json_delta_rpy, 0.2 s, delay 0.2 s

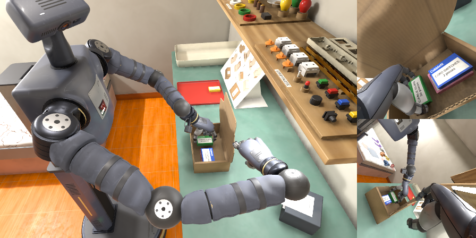R 595 -183 1070, 5 58 -81, -49 72 49, 32, tips 15 14 125, 15 80 126, 6 44 74, -10 40 66, -22 39 59. L 513 54 887, 0 1 -100, -100 1 0, 49, tips 15 -2 125, 15 -87 125, 6 -45 62, -10 -42 56, -22 -41 51. Base. Camera 379 -629 1664, 2 74 -68, 100 -6 -4

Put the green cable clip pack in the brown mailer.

{"left": {"position": {"x": 0.2, "y": 0.0, "z": -1.0}, "grip": 0.52, "thumb": {"thumb_x": -0.4, "thumb_y": 7.8, "thumb_z": -0.4}, "index": {"index_x": -0.1, "index_y": -7.2, "index_z": 0.0}}}
